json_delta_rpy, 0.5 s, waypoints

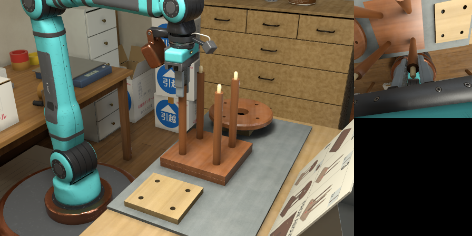R 574 8 236, 0 0 -100, 23 -97 0, 21. Camera 1195 -793 659, -56 70 -45, 78 62 -1

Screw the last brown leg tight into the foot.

{"arm": {"position": {"x": -0.2, "y": 0.1, "z": 0.8}, "rotation": {"roll": -0.1, "pitch": 0.0, "yaw": -0.6}, "grip": 0.33}}
